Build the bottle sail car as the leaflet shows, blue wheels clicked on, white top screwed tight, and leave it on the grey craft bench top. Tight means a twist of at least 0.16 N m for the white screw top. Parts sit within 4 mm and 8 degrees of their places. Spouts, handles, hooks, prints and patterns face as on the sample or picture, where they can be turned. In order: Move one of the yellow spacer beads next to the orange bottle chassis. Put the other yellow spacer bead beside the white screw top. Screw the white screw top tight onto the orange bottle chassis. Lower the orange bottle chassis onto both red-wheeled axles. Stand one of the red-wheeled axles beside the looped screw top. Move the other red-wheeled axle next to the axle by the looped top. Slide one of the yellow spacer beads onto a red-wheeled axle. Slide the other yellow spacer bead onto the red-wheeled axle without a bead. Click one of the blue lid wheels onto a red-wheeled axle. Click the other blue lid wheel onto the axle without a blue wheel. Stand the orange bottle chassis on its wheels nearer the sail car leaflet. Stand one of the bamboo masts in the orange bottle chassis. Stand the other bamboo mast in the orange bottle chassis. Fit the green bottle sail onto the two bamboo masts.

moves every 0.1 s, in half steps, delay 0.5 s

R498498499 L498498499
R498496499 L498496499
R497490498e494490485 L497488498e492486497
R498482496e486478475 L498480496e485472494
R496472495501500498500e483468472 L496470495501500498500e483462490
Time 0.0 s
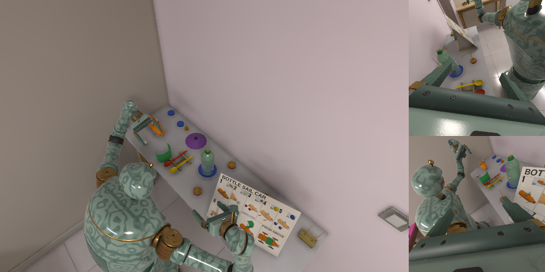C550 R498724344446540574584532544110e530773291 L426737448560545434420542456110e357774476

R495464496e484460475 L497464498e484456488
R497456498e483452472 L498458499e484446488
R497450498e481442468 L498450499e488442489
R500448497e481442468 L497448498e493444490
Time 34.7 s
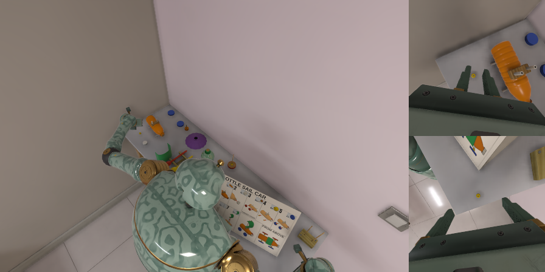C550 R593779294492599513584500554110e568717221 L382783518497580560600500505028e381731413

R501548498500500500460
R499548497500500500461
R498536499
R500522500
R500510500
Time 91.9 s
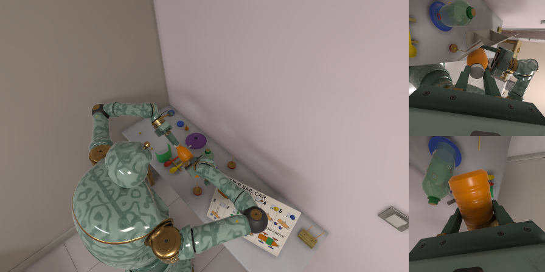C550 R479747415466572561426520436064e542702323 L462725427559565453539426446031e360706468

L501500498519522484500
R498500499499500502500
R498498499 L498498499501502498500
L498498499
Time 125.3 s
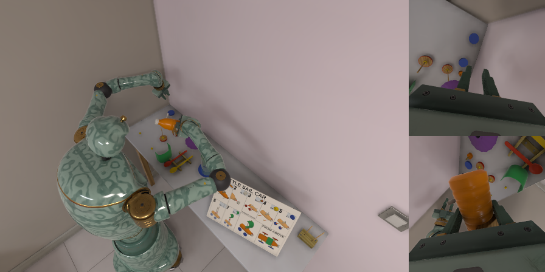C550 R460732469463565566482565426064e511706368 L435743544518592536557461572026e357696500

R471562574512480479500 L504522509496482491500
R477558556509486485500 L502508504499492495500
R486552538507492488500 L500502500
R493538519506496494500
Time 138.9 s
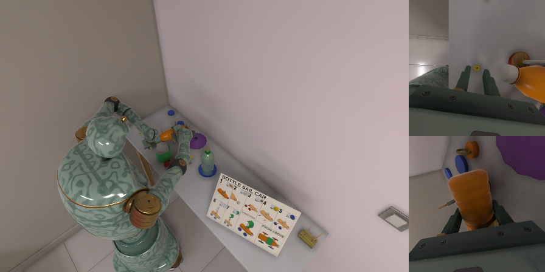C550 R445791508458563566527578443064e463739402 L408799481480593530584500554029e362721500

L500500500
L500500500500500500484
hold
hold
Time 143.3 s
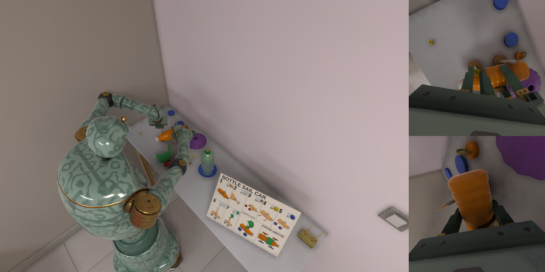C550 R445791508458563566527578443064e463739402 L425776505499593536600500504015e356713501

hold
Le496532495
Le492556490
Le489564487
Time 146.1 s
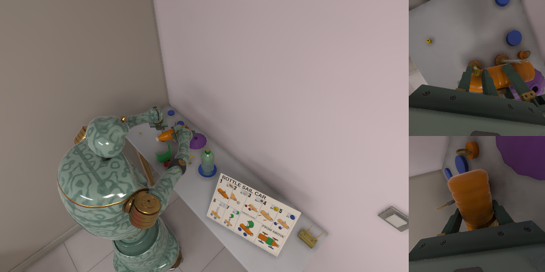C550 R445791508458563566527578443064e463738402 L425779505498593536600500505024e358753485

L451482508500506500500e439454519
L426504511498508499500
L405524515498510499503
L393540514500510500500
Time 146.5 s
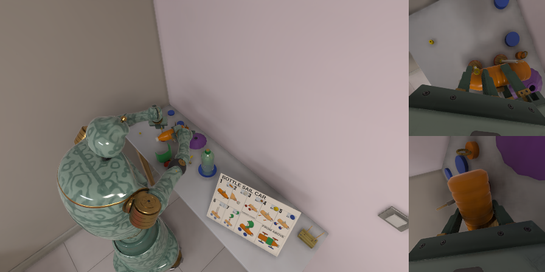C550 R445791508458562566527578444064e463738402 L425776505498593536600500505024e357749488

L390548515500512500500
L399554516499512502500
R499502497 L410556518499510502500
R495500501500500500500 L496504500498502499500
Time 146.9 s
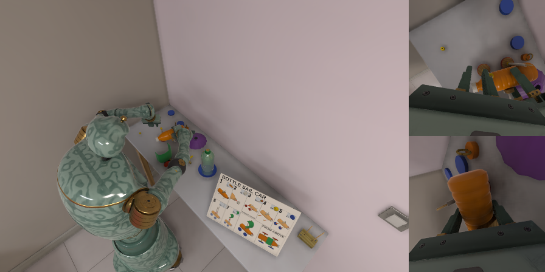C550 R445791508458562566527578444064e462738402 L412773507501593536600500499024e345740492

hold
hold
L498504496500502500500
hold
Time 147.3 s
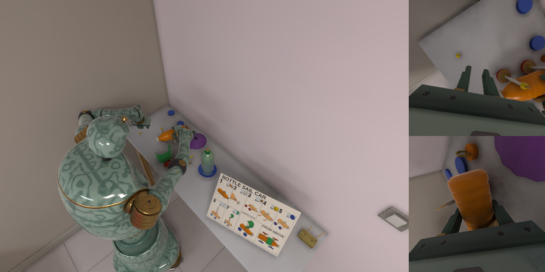C550 R446791508458562566527578443064e462738402 L398780509503593536600500493027e324735486

hold
B501498501
R497498501500502500500 B502495504
R498500499500504500500 B504493507
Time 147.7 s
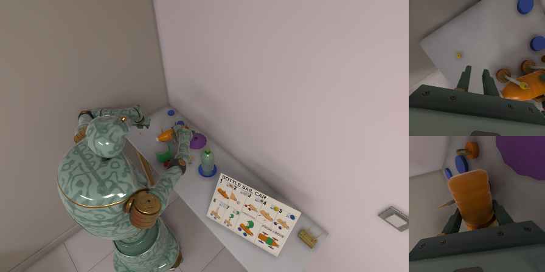C550 R445791508458562566527578444064e463738402 L397780509503593536600500494027e323735486

R499500497500504500500 B505491510
R499500497500504500500 B506489511
R498500499500504500500 B507487513
R499500497498504499500 L500498500 B507487513
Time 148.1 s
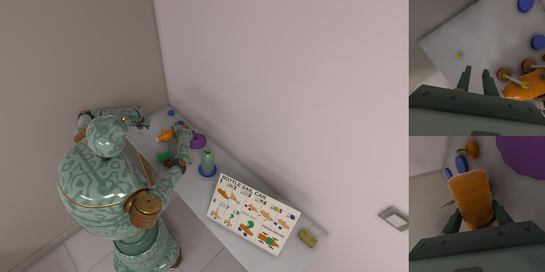C550 R445791508458562566527578444064e463738402 L397780509503593536600500493027e323735486

R499500497498506499500 B507487513
R498500499500506500500 B507488513
R497500498500504500500 B507488512
R497500498500504500500 L500500500 B506490510
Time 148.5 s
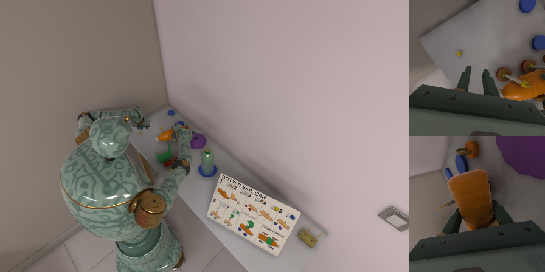C550 R445791508458562566527578444064e468739401 L397780507502593536600500496027e324735483

B504492508
B503495506
B501497503
hold
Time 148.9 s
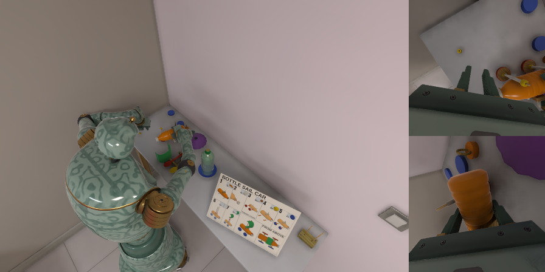C550 R445791508458562566527578444064e474740401 L397780506500593536600500500027e325735478

hold
hold
hold
L495504504500494500500
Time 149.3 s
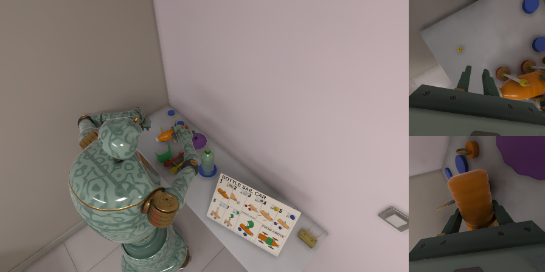C550 R445791508458562566527578444064e478741402 L398780505500593536600500502027e326735475

L488508506500488500500
L478516513500478500500
L470526520500468500500
L462536524500458500500
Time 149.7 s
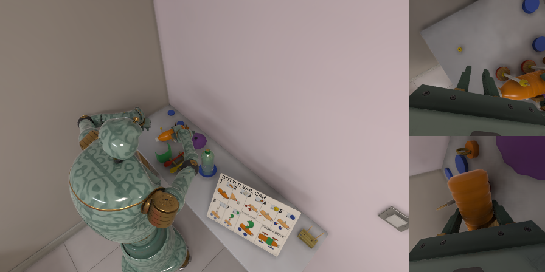C550 R445791508458562566527578444064e478741402 L398780505500593536600500502027e327735475

L459540525500454500500
L461538523502456501500
L466534522502462501500
L475526517500472500500
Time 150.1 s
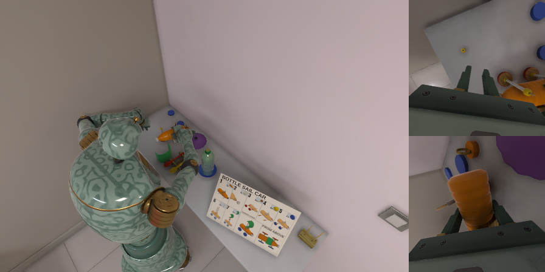C550 R445791508458562566527578444064e478741402 L395783507495593536599499514027e326735475

L484516508500484500500
L493506502500492500500
hold
hold
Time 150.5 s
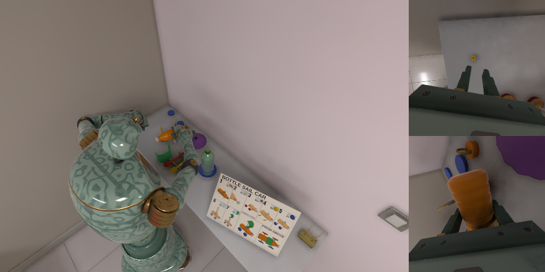C550 R445791508458562566528578444064e478741401 L386791512484593532590500544027e326736474

hold
hold
L499506502
L496516505
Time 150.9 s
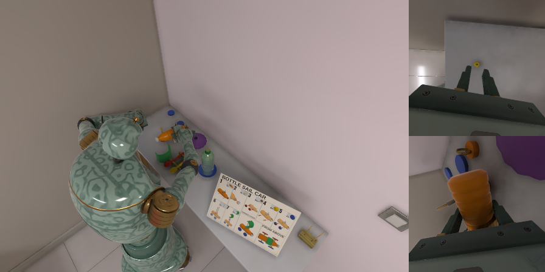C550 R445791508458562566528578444064e478741402 L384794514481593530584500554027e326737474

L493528510
L490534513500500503500
L492534511
L494530508
L494520505
L498510503
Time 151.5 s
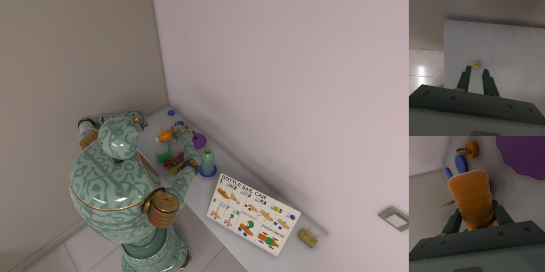C550 R445791508458562566528578444064e478741402 L383796515481593530584500554027e326738473

L499504502
hold
hold
L500502500500500500486
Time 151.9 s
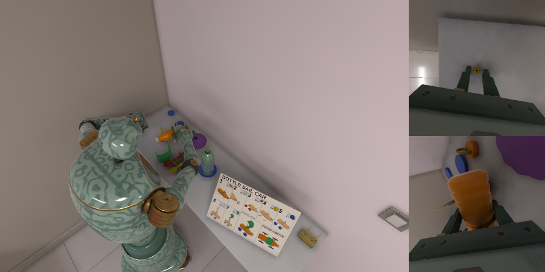C550 R445791508458562566528578444064e478741402 L382803517480593530584501554027e327741472

hold
hold
hold
L500502500500500500497
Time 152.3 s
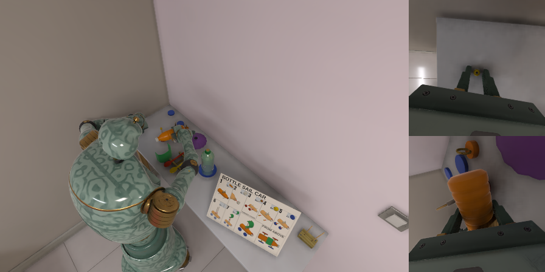C550 R445791508458562566528578444064e478741402 L381805518480593530584501554026e327742472

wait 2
L500494500
L500486500
L503470500
L507456498498502499500
L522448497497508498500
L541446495497514498500e516500512
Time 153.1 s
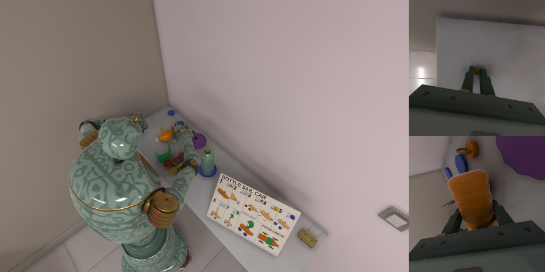C550 R445791508458562566528578444064e478741402 L381805518480593530584500554014e327742472

L566446492495522496500e536514515
L587450487494528495500e553522519
L602450486494536495500
L609452484495540494500
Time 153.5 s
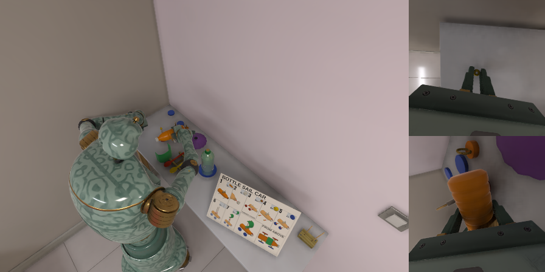C550 R445791508458562566528578444064e478741402 L383798518481593530585500553014e327739473

L611452485496542495500
L609452484500542497500
L610452482504544498500
L609452481506544499500e589508511
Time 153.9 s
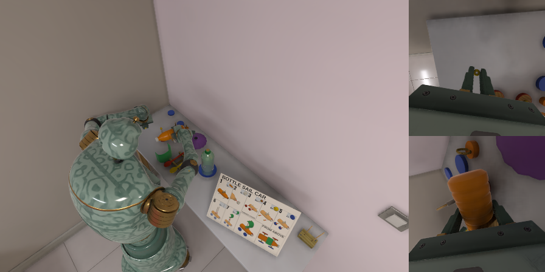C550 R445791508458562566527578444064e478740402 L398787516489595529593500537014e333741476

L601458485507542500500
L593468489509540502500
L571484498509530502500
L549498504507520500500
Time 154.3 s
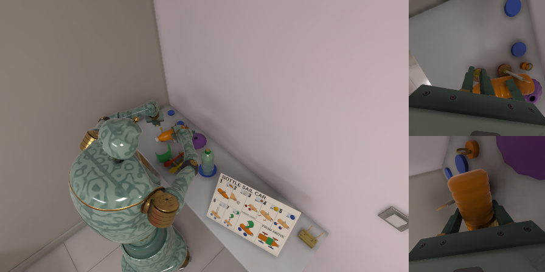C550 R445791508458562566528578444064e478741402 L421776512500596529600498507014e350744482

L527510507504512498500
L511512508
hold
hold
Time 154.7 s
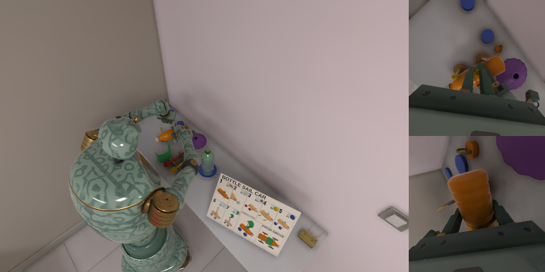C550 R445791508458562566528578444064e478741402 L442769510508594533597500477014e369744484

hold
L500500507
L502500514
L503502522
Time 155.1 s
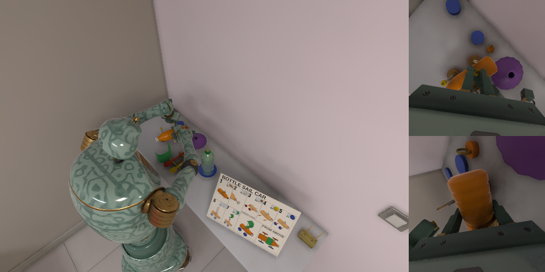C550 R445791508458562566528578444064e478741402 L447770511511593535595500470014e374746482

L505504526
L503506520
L500508510
L500510503
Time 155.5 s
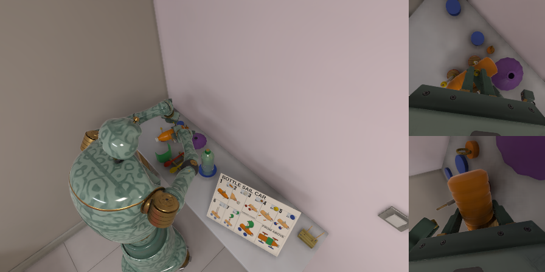C550 R445791508458562566527578444064e478741402 L447770512511593535595500470014e374747482

L500512500
L501514498
L498516499
L498518499
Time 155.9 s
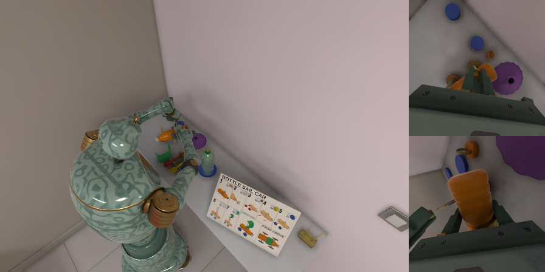C550 R445791508458562566528578444064e478741402 L448772517511593535595500470014e376746482

L498520499e502514491
L500518500
L501512498
hold
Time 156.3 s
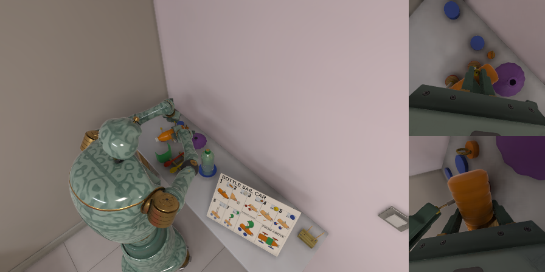C550 R445791508458562566527578444064e478741402 L448775517511593535595500470014e376747481

hold
L498504499
hold
L498504499499500502509
